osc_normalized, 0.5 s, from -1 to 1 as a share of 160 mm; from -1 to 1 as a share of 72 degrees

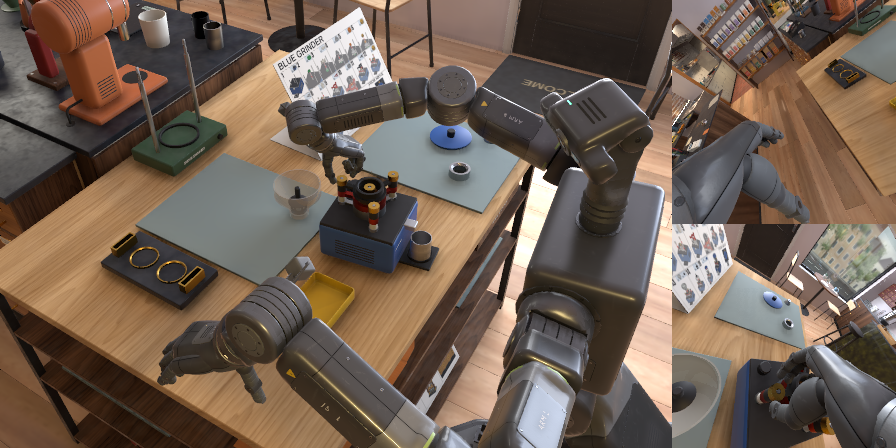R 561 -211 194, 0 0 -100, -47 -88 0, 34, tips 15 22 124, 24 71 125, 6 71 125, -10 40 66, -21 39 60. L 399 487 408, 0 0 -100, -100 0 0, 96, tips 15 12 123, 21 -106 124, 4 -106 125, -13 -107 122, -28 -104 102. Base. Camera 27 858 1142, 34 -65 -68, -90 -44 -2

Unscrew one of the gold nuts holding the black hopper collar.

[0.000, -0.002, -0.045, 0.000, 0.001, 0.003, 0.35, 0.000, 0.022, 0.000, 0.000, -0.016, 0.000, 0.000, -0.019, 0.000, 0.000, 0.000, 0.000, 0.000, 0.000, 0.000, 0.000, 0.000, 0.000, 0.000, 0.000, 0.000, -1.00, 0.000, 0.000, 0.000, 0.000, 0.000, 0.000, 0.000, 0.000, 0.000, 0.000, 0.000, 0.000, 0.000, 0.000, 0.000, 0.000, 0.000, 0.000]
